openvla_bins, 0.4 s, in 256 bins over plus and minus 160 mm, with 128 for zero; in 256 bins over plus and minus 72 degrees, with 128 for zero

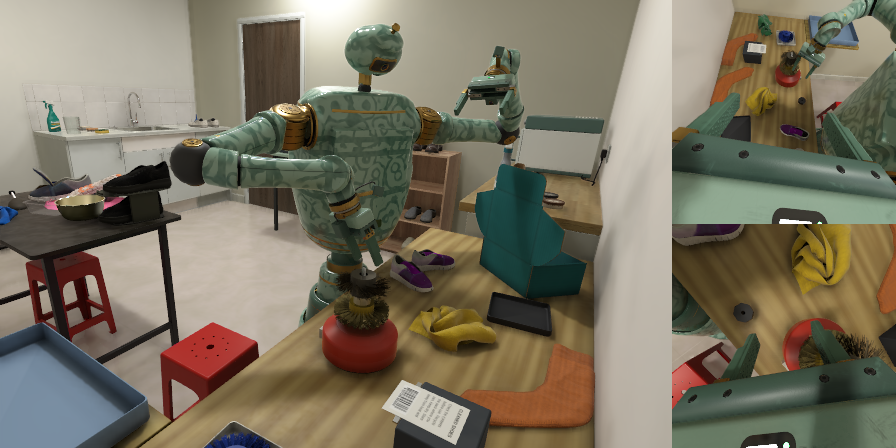R 72 77 889, 37 87 33, 54 9 -83, 68. L 381 -304 1016, -50 76 -42, -76 -16 63, 110. Base. Camera 527, 3 -95 -32

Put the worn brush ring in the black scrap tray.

126 119 103 133 156 129 158 128 128 128 128 128 128 255 128 128 128
